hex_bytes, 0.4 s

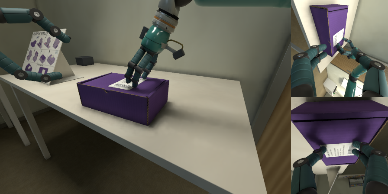R -20 101 375, -41 90 16, -42 -3 -91, 66, tips 0 -43 145, 12 40 146, -12 41 147. L -189 27 276, 67 46 58, 22 -87 44, 65, tips 0 42 146, 12 -41 147, -12 -41 147. Base. Head 0 24. Camera 202, 0 41 91, 100 0 0

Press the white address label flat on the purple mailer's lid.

7B081E70D8008008007A080081080E8008008008008008008008008008008008007A9800800800800800800800800800800800800800800
